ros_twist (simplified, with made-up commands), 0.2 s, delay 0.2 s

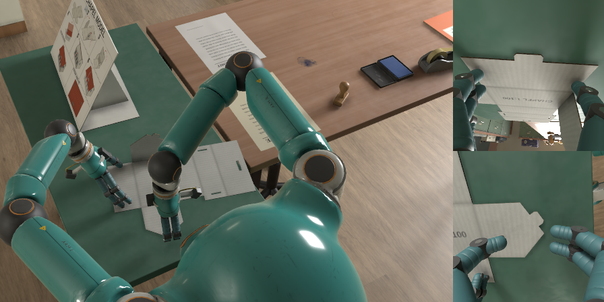R 340 -49 879, 5 -3 -100, -87 49 -6, 52, tips 0 -35 132, 12 34 133, -12 34 133. L 528 -45 870, -29 -42 -86, 86 -51 -4, 118, tips 0 68 146, 12 -67 147, -12 -67 146. Base. Camera -263 407 1993, 45 -49 -75, -70 -71 5

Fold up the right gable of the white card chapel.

right_twist: {linear: {x: 0.001, y: -0.001, z: -0.003}, angular: {x: 0.00, y: 0.00, z: 0.00}}
right_gripper: {position: 0.052}
right_thumb: {thumb_x: 0.000, thumb_y: 0.000, thumb_z: 0.000}
right_index: {index_x: 0.000, index_y: 0.000, index_z: 0.000}
right_middle: {middle_x: 0.000, middle_y: 0.000, middle_z: 0.000}
left_twist: {linear: {x: 0.000, y: 0.000, z: 0.000}, angular: {x: 0.00, y: 0.00, z: 0.00}}
left_gripper: {position: 0.104}
left_thumb: {thumb_x: 0.000, thumb_y: 0.000, thumb_z: 0.000}
left_index: {index_x: 0.000, index_y: 0.000, index_z: 0.000}
left_middle: {middle_x: 0.000, middle_y: 0.000, middle_z: 0.000}
cmd_vel: {linear: {x: 0.000, y: 0.000}, angular: {z: 0.00}}
